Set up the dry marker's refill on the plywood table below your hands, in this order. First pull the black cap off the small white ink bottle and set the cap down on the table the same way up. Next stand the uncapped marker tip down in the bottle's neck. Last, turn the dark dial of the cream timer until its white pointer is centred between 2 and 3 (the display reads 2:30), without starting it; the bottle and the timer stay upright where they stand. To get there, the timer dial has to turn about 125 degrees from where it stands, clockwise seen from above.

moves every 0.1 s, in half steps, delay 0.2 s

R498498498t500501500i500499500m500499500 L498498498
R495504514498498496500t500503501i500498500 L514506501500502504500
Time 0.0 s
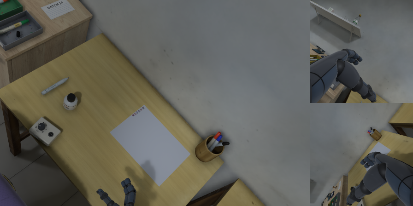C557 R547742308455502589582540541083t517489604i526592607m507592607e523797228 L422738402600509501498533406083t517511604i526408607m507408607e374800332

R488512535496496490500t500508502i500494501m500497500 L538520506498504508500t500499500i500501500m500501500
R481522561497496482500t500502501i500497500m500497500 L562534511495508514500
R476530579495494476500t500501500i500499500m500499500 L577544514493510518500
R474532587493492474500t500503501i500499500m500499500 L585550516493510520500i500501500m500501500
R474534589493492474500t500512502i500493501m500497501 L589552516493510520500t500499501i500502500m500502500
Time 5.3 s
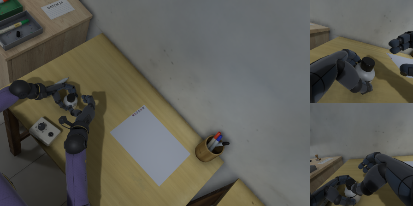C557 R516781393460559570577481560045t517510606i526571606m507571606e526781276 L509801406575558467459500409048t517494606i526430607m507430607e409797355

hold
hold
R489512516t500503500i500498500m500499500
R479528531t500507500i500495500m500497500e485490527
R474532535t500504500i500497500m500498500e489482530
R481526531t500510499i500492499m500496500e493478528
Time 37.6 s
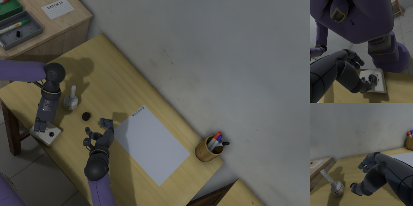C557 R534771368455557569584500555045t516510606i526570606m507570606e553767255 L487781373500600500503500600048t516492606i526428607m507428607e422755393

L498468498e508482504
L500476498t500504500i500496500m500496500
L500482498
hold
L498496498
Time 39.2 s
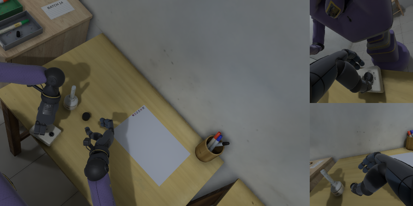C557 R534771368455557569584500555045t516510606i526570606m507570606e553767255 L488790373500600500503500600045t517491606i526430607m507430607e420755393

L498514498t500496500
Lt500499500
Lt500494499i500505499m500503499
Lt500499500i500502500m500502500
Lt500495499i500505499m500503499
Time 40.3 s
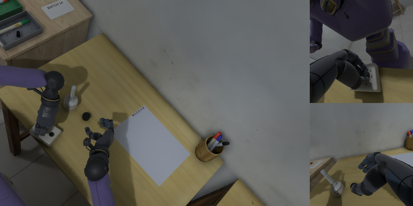C557 R534771368455557569584500555045t516510606i526570606m507570606e553767255 L488795373500600500503500600020t517480606i526444607m507444607e420758392

Lm500502499
Lt500489498i500509498m500505499
Lt500490498
hold
Li500508497
L500498500
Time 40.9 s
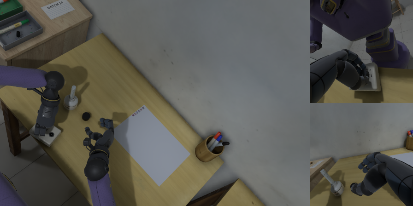C557 R534771368455557569584500555045t516510606i526570606m507570606e553767255 L488795373500600500503500600018t517477605i526443606m507443606e420758392

L500500500500498500500
L498502498500496500500
L498504498500490500500
L498504498500486500500
L498502498500486500500
L498502498500490500500
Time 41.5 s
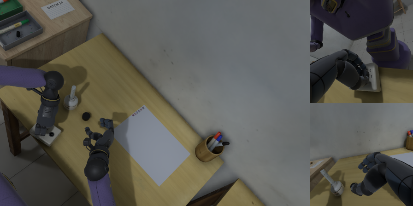C557 R534771368455557569584500555045t516510606i526570606m507570606e553767255 L488795373500600500499500600018t517478605i526444606m507444606e419758392

L498504498500492500500
L498502498500494500500
L498500498
L498498498
L498496498
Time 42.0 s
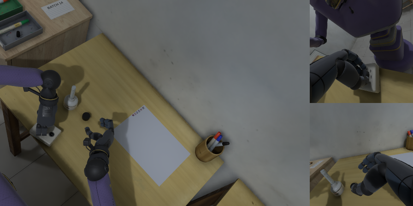C557 R534771368455557569584500555045t516510606i526570606m507570606e553767255 L488795373500600500490500600018t517478605i526444606m507444606e417759393

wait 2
Lt500494499i500504499m500502500
Lt500501500i500501500m500501500
Lt500502500i500498500m500498500
Lt500504500i500496500m500496500
Lt500506500i500493500m500492500
Li500494500
Lt500502500
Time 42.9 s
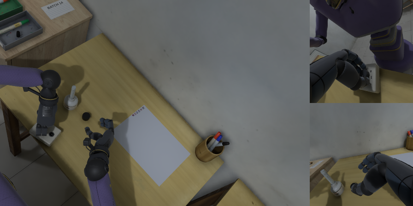C557 R534771368455557569584500555045t516510606i526570606m507570606e553767255 L488795373500600500490500600023t517481605i526442606m507442606e417759393

hold
hold
hold
L498472498t500502500i500497500m500497500e504484506
L498446498t500505500i500494500m500494500e506472510
L500426500t500509500i500492500m500492500
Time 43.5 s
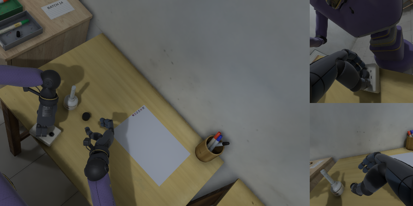C557 R534771368455557569584500555045t516510606i526570606m507570606e553767255 L488795373500600500490500600034t517485605i526435607m507435607e417759393

L500422500t500505500i500496500m500496500
L498430498t500508500i500492500m500492500
L498444496t500505500i500495500m500495500
L498458498t500507500i500493500m500493500
L500466498
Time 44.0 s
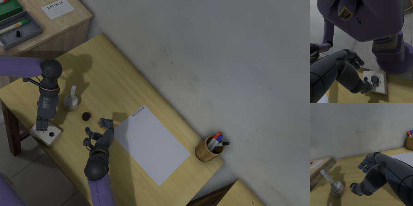C557 R534771368455557569584500555045t516510606i526570606m507570606e553767255 L488777373500600500490500600053t517494606i526425607m507425607e419751395

L500474498t500504500i500496500m500496500
L498482498
hold
hold
hold
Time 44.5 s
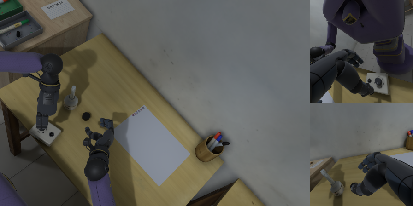C557 R534771368455557569584500555045t516510606i526570606m507570606e553767255 L488770373500600500490500600065t517500606i526419607m507419607e420748396

hold
hold
hold
hold
hold
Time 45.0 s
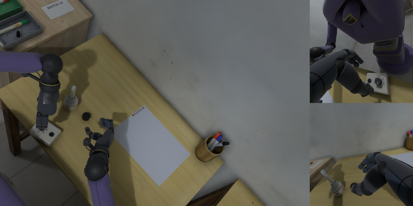C557 R534771368455557569584500555045t516510606i526570606m507570606e553767255 L488770373500600500490500600066t517500606i526419607m507419607e420748396

hold
hold
hold
hold
hold
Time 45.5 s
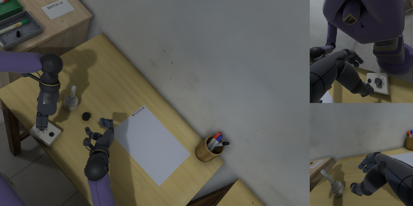C557 R534771368455557569584500555045t516510606i526570606m507570606e553767255 L488770373500600500490500600066t517500606i526419607m507419607e420748396

done
